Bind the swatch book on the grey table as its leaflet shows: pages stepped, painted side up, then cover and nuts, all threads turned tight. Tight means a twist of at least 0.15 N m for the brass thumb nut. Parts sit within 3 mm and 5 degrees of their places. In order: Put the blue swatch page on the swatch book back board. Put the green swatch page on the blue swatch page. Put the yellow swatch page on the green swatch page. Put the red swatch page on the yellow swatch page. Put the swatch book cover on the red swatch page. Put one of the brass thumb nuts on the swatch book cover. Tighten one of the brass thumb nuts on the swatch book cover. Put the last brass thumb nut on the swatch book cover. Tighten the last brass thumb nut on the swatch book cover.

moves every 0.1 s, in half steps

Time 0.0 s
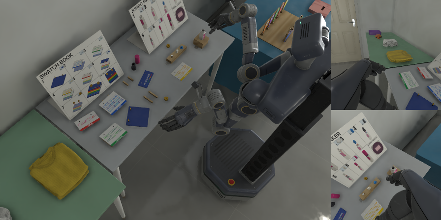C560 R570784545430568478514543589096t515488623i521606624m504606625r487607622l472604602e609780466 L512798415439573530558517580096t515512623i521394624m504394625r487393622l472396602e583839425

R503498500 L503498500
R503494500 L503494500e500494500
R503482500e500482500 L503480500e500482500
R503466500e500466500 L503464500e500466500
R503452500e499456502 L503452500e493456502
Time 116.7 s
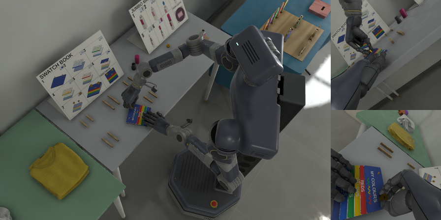C560 R465847457500600500430500429007t510535624i524557626m502557626r490542556l478542551e548785514 L501865434473594521571534439030t555396574i527356597m504346601r484356598l460377585e581816347

R498504499501560498500t508526490i496482493m503486493r500501499e526534492 Lm499514513r499518516
R501504498500572500500t508529488i495480492m501484492l501500500 Lr498518516
R501504498500576500500t510531487i496479491m500483491 Lm499515514
R502504501500576500500t513530487i495478491 Lm500515513
R502502501500568500500 Lm500516514r498518515
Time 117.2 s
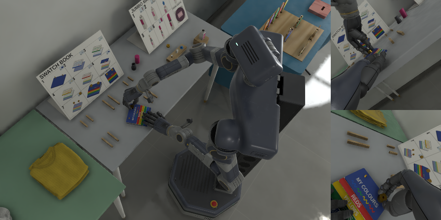C560 R464847457499600500401499484007t505536623i526557627m506559627r490543555l478542551e554796508 L501865434473594521571534439030t555396574i527356597m503346601r484356598l460377585e582816347

R502502501501542498500t517529488i493480491 Lm500516514
R503504500501516498500t512528488 Lm500516514r497518515
Rt508523490i504480492 Lm500516514r497517514
Rt508522490m500491495 Lm501517515
R505506486t507518492 Lr497516514
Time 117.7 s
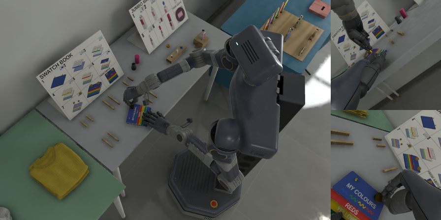C560 R464847460499600501400499504000t512546621i519557626m506552624r490543555l478542551e554799505 L501865435472594521571535439030t555396574i527356597m503347602r483357599l460377585e582816347

R503506492t505508496i503488495m500496497r500499502l500499501
R501506498t503491501i503502498m500508500r500497505l501498505 Lm502517515r497515513
Rt502480503i503511499m500514501r500499507l501497506
Rt501478504i501511499m500513502r500499508l501499507 Lr497515513
Rt502477504i501511500 Lm502518516
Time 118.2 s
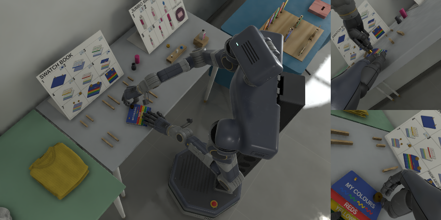C560 R464847460499600501400499503017t513533623i523565625m506565625r490541563l479539557e554799505 L501865434473594521571535439030t555396574i527356597m503347601r483356599l460377585e581816347

Rt503484502i501504500r500499503l500500502 Lr497514513
Rt501497501m500501500l500500501 Lm502518516r496514513
R497500500t500503500i500499500r500500501 Lr496514513
Rt500505500 Lm502518517r496514513
R498500499500492500500t500504500 Lr496514512
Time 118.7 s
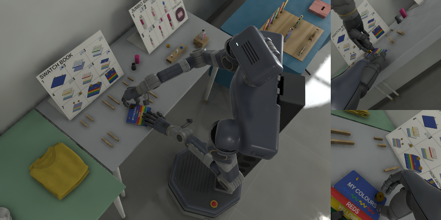C560 R464847460500600500400500503030t515523625i524569625m506568625r490540566l478539560e554799505 L501865434473594521571534439030t555396574i527356597m504346601r483355598l460377585e581816347

R503502492498456499500
R507504488500420497500e492448548 Lr495514512
R505504494500412500500e479436549
R501502498500418500500e474446533 Lm503519517
R498502503500426500500t498499500
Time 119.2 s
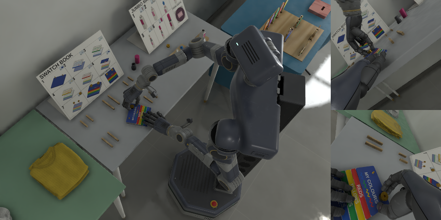C560 R466848458500600501417501444027t517526625i524569625m506568625r490540566l478539560e551788514 L501865434473594521571534439030t555396574i527356597m504346601r483356598l460377585e581816347

R496502499499450502500 Lm503519518r495513512
Rt498498499
Lm503520518
hold
hold
R497500500t500501501
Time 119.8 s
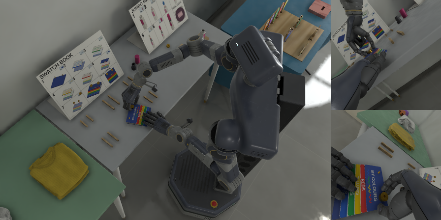C560 R465848458499600500431500428029t515524624i524569625m506568625r490540566l478539560e548786514 L501865434473594521571534439030t555396574i527356597m504346601r483356598l460377585e582816347

Lm503520517r494513511
R497502500 Lr494512511
Lm503519517
Lm503520517
Rt500500499 Lm504520517
hold
R498502499t500506500i500496501m500495500
R500502497t500504500i500496500 Lm504521518r494512511
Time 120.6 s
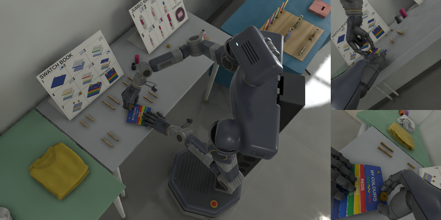C560 R465847458499600500431500428024t515528624i524567626m506566626r490540566l478539560e548786514 L501865434473594521571534439030t555396574i527356597m504346601r483355598l460377585e581816347

R500502497t500504500i500495500m500495500
R500502497t500504500i500499500m500495500
Rm500500499
Rt500504500i500501500m500500499 Lr493512511
Rt500504499i500497499m500496499 Lm504521519
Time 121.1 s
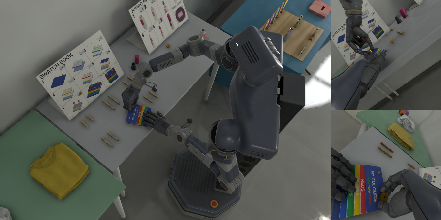C560 R465847457500600500431500428018t515531625i524565626m506564625r490540566l478539560e548786514 L501865434473594521571534439030t555396574i527356597m504346601r483355598l460377585e582816347

Rt501512496i499492498m500491497r500500498l501500498 Lm504522519
Rt502520492i498488496m500487495r500500497 Lr493511511
Rt503522491i498489496m499486494l501500497
Rt502516495i499493498m499490496r500500497
Rt502514495i499494498r500500497l501500497 Lr493513511
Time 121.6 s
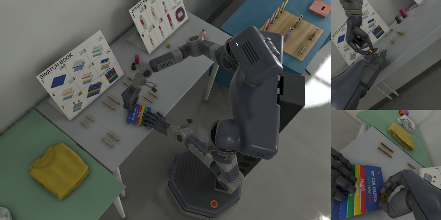C560 R465848457499600500431500428014t515533624i523561625m505562625r490540562l479539556e548786514 L501866434473594521571534439030t555396574i527356597m504346601r483355598l460377585e582816347

Lm504523519r493514512
Rt502515495r500500497l500500498 Lr493513511
Rl500500498 Lm504523519r493511510
hold
Rr500501497l500501498 Lr493510509
Lm505522519
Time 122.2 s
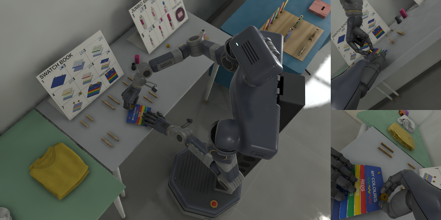C560 R465848457499600500431500428014t515532624i523561625m505562625r490541558l479540553e548786514 L501865434473594521571535439030t555396574i527356597m504347602r483356598l460377585e582816347

Lr493510509
hold
R500502500t501515495r499501499l500501499 Lr493510509
Lm505523519
hold
Rr500502499 Lm505524520r493510509
hold
Rt502519494i499492498m500489496
Rt502522492i499491497m500488495 Lr492509508
Rt503524490i499489496m500486494
R500500500501504498500
R500502500501528498500
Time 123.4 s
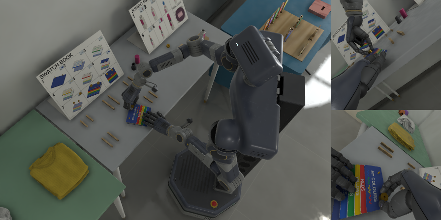C560 R465848457500600501430500428013t515533623i524561625m506562625r490543556l478541551e548786514 L501865434473594521571535439030t555396574i527356597m504346601r482356598l460377585e582816347

R500502500500556500500t502523491
R500502500498570499500 Lm504524520
R500502500500574500500t506523491i497491497 Lr492508508
R498502503500576500500e513546465 Lm504525520
R498502503500574500500t510523491m499483493
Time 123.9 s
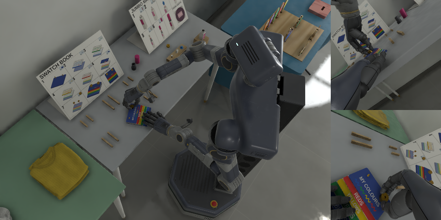C560 R465848457500600500402500481013t510534623i524560624m506563626r490543556l478541551e553794510 L501865434473594521571534439030t555396574i527356597m504346601r482355598l460377585e582816347

R498500506500550500500
Lr492508507
R499500504503506500500t510524491
R499500504501502498500
Rt511526490i498489496m499483492
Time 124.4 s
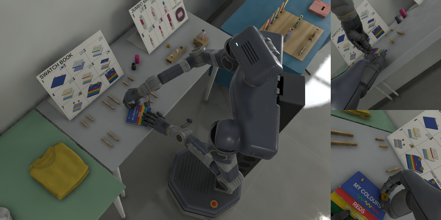C560 R465848457499600500400499503013t511533623i524560625m507563626r490543556l478541551e553798506 L501865434473594521571534439030t555396574i527356597m504346601r482355597l460377585e581816347

Rt511527489m499482492 Lm504526521
R500500503501504498500
R499502502501526498500t511528488i497488495
R499502502500552500500e485516467
R499502502500564500500
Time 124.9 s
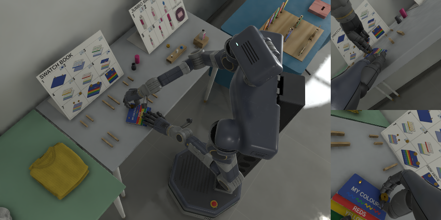C560 R465848457499600500402499521013t512533623i524560624m508563626r490543556l478541551e552800502 L501865434473594521571534439030t555396574i527356597m504346601r482355597l460377585e581816347

R499502502500564500500 Lm504527521
R500500503501544498500t512528488m498482491
hold
hold
R500500500500500500500 Lr493508507
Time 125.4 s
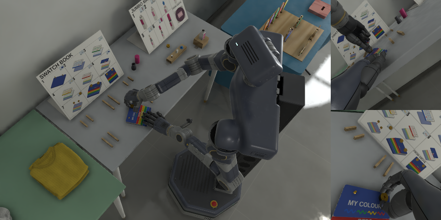C560 R465848457500600501414499550014t512533623i524560624m508563625r490543556l478541551e548802496 L501865434473594521571534439030t555396574i527356597m505346601r482355598l460377585e581816347

Rt513528488 Lm504527521
R500500500
hold
Rt511526489i498489496m498484493 Lr493508508
Rt505512496i499495498m499493497 Lm503527522
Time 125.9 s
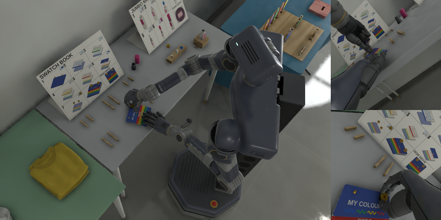C560 R465848457500600501413499550014t514533624i524561624m507563625r490543556l478541551e548802496 L501865434473594521571534439030t555396574i527356597m505346601r482356598l460377585e581816347

Rt500499500i500501500m501500500
Rt500498500i500502500m501502500 Lr493507507
Rt500497500i500503500m500503500
Rt500497500i500503500m500503500 Lm503528522
Rt501495500i499505500m499504499r500499502l500499502
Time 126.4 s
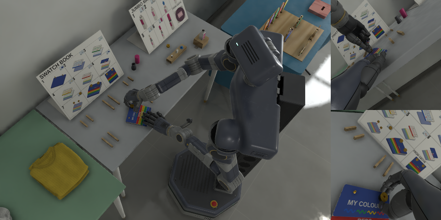C560 R465848457500600501413499550021t513530624i524565625m507566626r490543556l478541551e548802496 L501865434473594521571534439030t555396574i527356597m505346601r482355597l460377585e581816347

Ri499505501m499502500r500498506l501498505
Ri500502501r500498504l500499504 Lr493507507
Rr500497504 Lm503529522
Rt501499501i500499500r500498504l500500502 Lr493507506
Lm503529523r493506506
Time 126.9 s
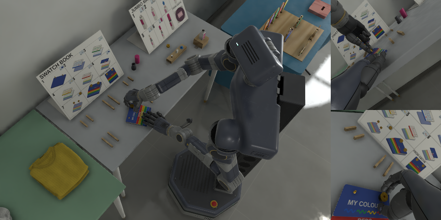C560 R465848457500600501414499550028t514525624i524568626m506568625r490539562l478540556e548802496 L501865434473594521571534439030t555396574i527356597m504346601r482355598l460377585e581816347

Lr493506506
R500502500500498500500r500500502l500500502 Lr494507506
R499502502498466499500 Lr493506505
R500502503500418497500r500501501e539484558
R502502504500396500500r500501501l501500501 Lr494507506
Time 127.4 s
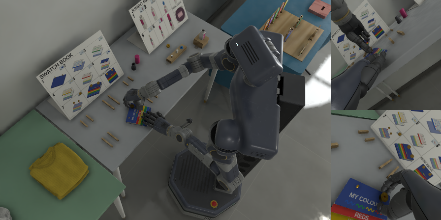C560 R465848457501600500403501523028t516526625i524568626m506568625r490539565l478540558e552801501 L501866434473594521571534439030t555396574i527356597m505346601r482355597l460377585e581816347

R502502504500398500500e516446573 Lm503530523
R500502503500404500500 Lr494508507
R498502503498414499500t499499500 Lr494508508
R499502502498422499500 Lr495508508
R497502500500430500500l500499501
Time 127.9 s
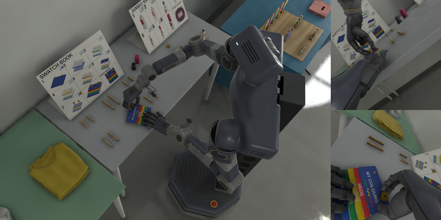C560 R466848458501600501419501442028t515525625i524568625m506568625r490540566l479540559e550786515 L501865434473594521571534439030t555396574i527356597m505346601r482356598l460377585e581816347

R497502500499458502500
R498502499499484502500
Rt500501500
hold
Rt500505500i500495500m500495500
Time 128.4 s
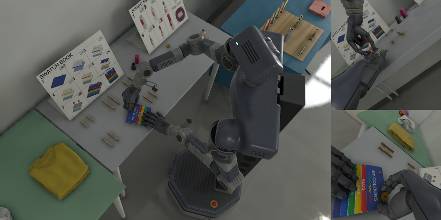C560 R466847458499600500431500427028t515525625i524568625m506568626r490540566l479539560e548784515 L501865434473594521571534439030t555396574i527356597m505346602r482356598l460377585e581816347

R498502499t500506500
Rt500506500i500494500m500494500
Rt500506500i500494500m500500499
Rt500506499i500494499m500500499
Rt500507499i500499499 Lr495508508
Rt500503499i499498499m500499500 Lm502529522
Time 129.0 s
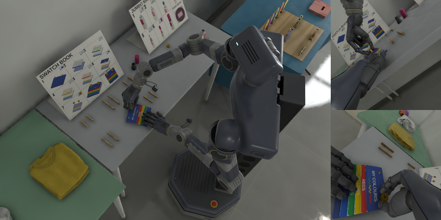C560 R465847458500600500431500427017t515532625i524562625m506566625r490540566l479539560e548784515 L501865434473594521571534439030t555396574i527356597m505346602r482356598l460377585e581816347

Rt501510497i499493498m500495498r500500499l500501499
Rt502519494i498488497m499490497r500500497l501500497 Lr495507507
Rt502524491i498485495m499488495
Ri497487495r500500497l501500497 Lr496507507
R497502500t502524490i497487495m500489495r500500497l501500497
Rt502524491r500500497 Lr496506507
Rr500500497l500500498
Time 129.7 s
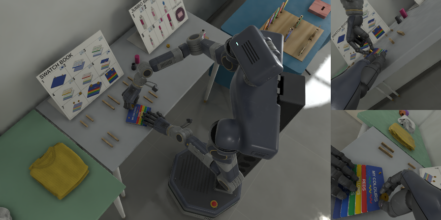C560 R466848458500600500431500427013t515533624i524559625m506564625r490540561l479539555e548785515 L501865434473594521571534439030t555396574i527356597m504347602r482355598l460377585e581816347

Rr500500497l500500498 Lr496506506
Lr496511510
Rr500501498l500501498 Lr496506506
Rt502527489i497486495m500487495
Rt503529487i497485494m499486494 Lm502527521r496505504
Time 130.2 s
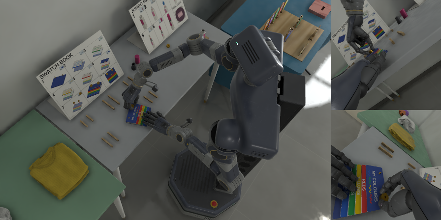C560 R466848458500600500431500428013t515533624i524559625m506564625r490541558l479540552e548785515 L501865435473594521571535439030t555396574i527356597m504347603r482357600l460377585e581816347

R496502502500506500500t503530487i497484494r499501499l500501499 Lr496505503
R496504502501530498500e516522495
R496502502501558498500t501529487l500501499 Lm502527521
R495502504500574500500r500501499l500501499
R494502505500580500500m500485493 Lm502528522r496504504
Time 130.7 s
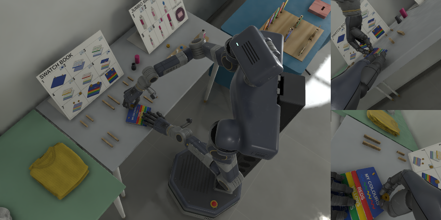C560 R466848457501600500407501463011t513535624i524556625m505565625r490542556l478542551e552790513 L501865434473594521571534439030t555396574i527356597m505346601r482356597l460377585e581816347

R494502508502584501500i498489495m500484493r500502499
R493502510502588501500
R495502511502590501500t509529488i498492497m499481492 Lr496504504
R496502509502590501500
R497502510502566501500t508528487i498496498m500480491 Li500499499m500529523
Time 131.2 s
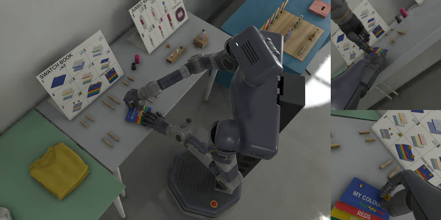C560 R465848457499600499407500538004t516539623i522548622m505566625r490543556l478542551e552803498 L500866434474594521572534439031t555396574i527356596m506345600r482355596l460377585e581816347

R500502510503532500500i499499499
Rt501523489i499494497 Li500501501r496504505
Lm499529523
R500500503500500500500 Lm498529523
R500500500 Lr497506507
Li499500500
